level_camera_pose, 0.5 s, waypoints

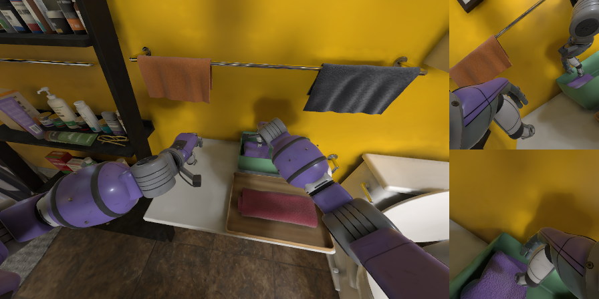R 156 447 511, 4 97 24, 15 -25 96, 36, tips 15 21 124, 23 72 126, 7 73 125, -10 40 66. L -98 374 363, 8 87 48, -14 48 -86, 44, tips 15 -17 124, 23 -76 126, 6 -76 125, -10 -40 66. Base. Head 9 45. Camera 534, 0 70 71, 100 0 0
R539612378504597524515475596036t500500500i500500500m500500500r500500500 L475593341508587548486548414044t500500500i500500500m500500500r500500500 B500500500 E500500

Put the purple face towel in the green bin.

R540597369504596527515472595037t500500501i501499500 E501500
